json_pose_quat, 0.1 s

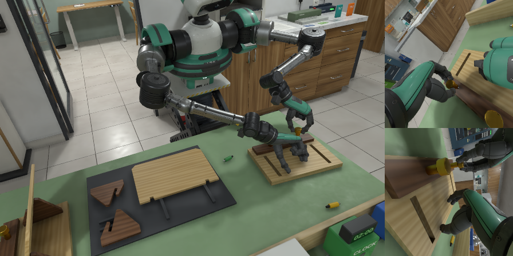R 619 57 35, 56 15 -81, -17 98 6, 65, tips 13 8 125, 22 88 125, 7 89 125, -10 41 63, -22 39 57. L 514 160 80, 2 4 -100, -64 -77 -5, 19, tips 15 -30 124, 24 -64 125, 6 -64 125, -10 -43 56, -22 -42 51. Base. Camera 1116 -506 665, -77 31 -55, 42 90 -8
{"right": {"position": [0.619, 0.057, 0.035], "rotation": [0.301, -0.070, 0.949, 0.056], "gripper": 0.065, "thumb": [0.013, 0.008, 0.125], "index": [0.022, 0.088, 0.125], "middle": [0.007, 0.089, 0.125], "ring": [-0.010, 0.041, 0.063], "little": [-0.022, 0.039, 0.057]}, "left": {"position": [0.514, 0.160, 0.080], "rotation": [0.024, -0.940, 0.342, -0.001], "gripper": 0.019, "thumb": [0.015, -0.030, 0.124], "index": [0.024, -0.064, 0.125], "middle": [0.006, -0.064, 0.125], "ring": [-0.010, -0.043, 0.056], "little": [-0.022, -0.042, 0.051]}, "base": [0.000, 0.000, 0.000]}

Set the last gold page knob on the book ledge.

{"right": {"position": [0.619, 0.056, 0.029], "rotation": [0.298, -0.072, 0.950, 0.052], "gripper": 0.068, "thumb": [0.015, 0.006, 0.125], "index": [0.024, 0.089, 0.125], "middle": [0.007, 0.088, 0.126], "ring": [-0.010, 0.041, 0.064], "little": [-0.021, 0.039, 0.057]}, "left": {"position": [0.514, 0.159, 0.081], "rotation": [0.024, -0.940, 0.341, -0.005], "gripper": 0.004, "thumb": [0.018, -0.045, 0.120], "index": [0.022, -0.055, 0.123], "middle": [0.006, -0.058, 0.123], "ring": [-0.010, -0.043, 0.055], "little": [-0.021, -0.041, 0.051]}, "base": [0.000, 0.000, 0.001]}
